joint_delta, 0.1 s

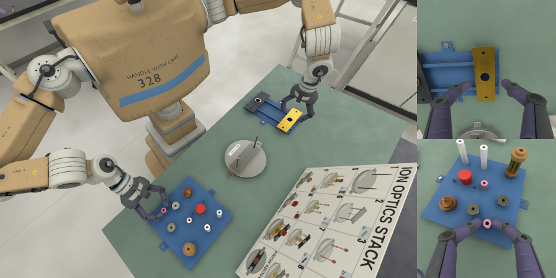R joints 59 63 -62 132 -66 -34 -152, 404 -264 29, 53 25 -81, 42 -91 0, 18, tips 0 -17 146, 0 17 147. L joints 116 37 -127 90 -68 18 -30, 439 338 54, 0 0 -100, 99 14 0, 55, tips 0 36 146, 0 -36 147. Torso joints 424. Base. Camera 621 -205 663, -44 30 -85, 63 78 -5

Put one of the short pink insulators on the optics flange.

R493503500498510497491492t500505500i500495500 Li500499500 B500500500
